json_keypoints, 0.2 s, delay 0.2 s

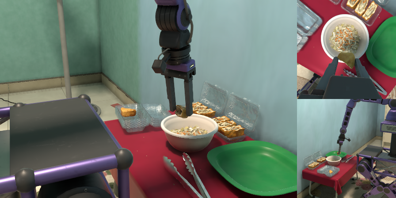R 536 92 138, 16 8 -98, 46 -89 0, 41. Camera 162 -570 434, 37 87 -33, 92 -39 -1
{"arm": {"points": [517.4, 82.5, 255.8, 522.2, 118.9, 137.5, 550.2, 64.4, 137.7]}}

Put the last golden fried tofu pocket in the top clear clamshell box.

{"arm": {"points": [488.8, 174.0, 251.1, 492.6, 210.7, 132.9, 521.7, 156.9, 132.9]}}
